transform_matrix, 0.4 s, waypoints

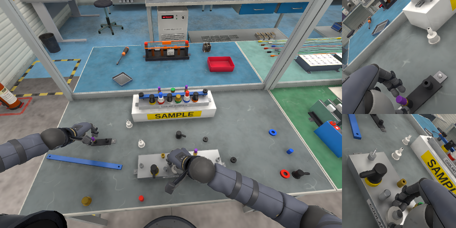R 363 24 43, 0 0 -100, 74 67 0, 27, tips 15 24 125, 24 65 125, 6 66 125, -10 43 56, -22 42 51. L 450 428 39, 4 0 -100, -100 -4 -4, 25, tips 15 -27 124, 24 -67 125, 6 -67 125, -10 -40 66, -22 -39 59. Base. Camera 125 11 694, 62 8 -78, 14 -99 0
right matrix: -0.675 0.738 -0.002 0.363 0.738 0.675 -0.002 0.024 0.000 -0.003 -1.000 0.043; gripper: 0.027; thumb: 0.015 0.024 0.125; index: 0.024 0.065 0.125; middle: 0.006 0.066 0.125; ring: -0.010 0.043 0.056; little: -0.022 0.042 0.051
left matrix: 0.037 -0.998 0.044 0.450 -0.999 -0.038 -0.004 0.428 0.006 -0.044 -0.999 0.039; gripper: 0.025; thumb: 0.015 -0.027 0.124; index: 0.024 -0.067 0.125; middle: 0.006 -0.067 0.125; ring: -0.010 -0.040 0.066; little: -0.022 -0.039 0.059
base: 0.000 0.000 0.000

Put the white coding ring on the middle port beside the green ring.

right gripper: 0.030; thumb: 0.015 0.021 0.125; index: 0.024 0.068 0.126; middle: 0.006 0.068 0.125; ring: -0.011 0.043 0.055; little: -0.022 0.041 0.051
left matrix: 0.038 -0.998 0.044 0.450 -0.999 -0.038 -0.004 0.428 0.006 -0.044 -0.999 0.040; gripper: 0.014; thumb: 0.015 -0.032 0.124; index: 0.024 -0.061 0.125; middle: 0.007 -0.059 0.125; little: -0.021 -0.039 0.059
